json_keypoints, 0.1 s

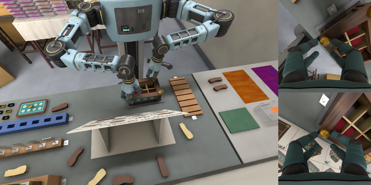R 459 -80 95, 8 5 -99, -56 83 0, 31, tips 18 -23 131, 19 24 131, -19 23 131, -19 -23 131. L 329 67 94, -6 -8 -100, 81 -58 0, 31, tips 19 24 131, 19 -23 131, -19 -23 131, -19 23 131. Base. Camera 840 -119 691, -56 11 -82, 20 98 -1
{"right": {"points": [449.4, -86.6, 214.1, 473.8, -101.1, 94.7, 445.2, -59.2, 94.6], "thumb": [18.2, -23.2, 130.9], "index": [18.6, 23.7, 130.8], "middle": [-18.6, 22.9, 130.8], "ring": [-18.6, -23.0, 130.8]}, "left": {"points": [335.7, 76.6, 213.7, 349.5, 52.3, 94.3, 308.2, 81.8, 94.3], "thumb": [18.9, 23.8, 130.8], "index": [18.6, -23.2, 130.9], "middle": [-18.6, -23.1, 131.1], "ring": [-18.6, 23.3, 130.9]}, "base": [0.0, 0.0, 0.000]}

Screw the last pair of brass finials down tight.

{"right": {"points": [446.4, -84.8, 213.5, 474.6, -82.6, 94.1, 427.2, -64.7, 94.0], "thumb": [18.2, -23.7, 130.9], "index": [18.6, 23.9, 130.7], "middle": [-18.6, 22.8, 130.6], "ring": [-18.6, -23.3, 130.9]}, "left": {"points": [338.6, 75.6, 213.3, 364.7, 63.6, 94.0, 314.1, 63.5, 93.7], "thumb": [18.9, 23.9, 130.7], "index": [18.6, -22.8, 130.9], "middle": [-18.6, -22.7, 131.1], "ring": [-18.6, 23.3, 130.8]}, "base": [0.2, -0.1, 0.000]}
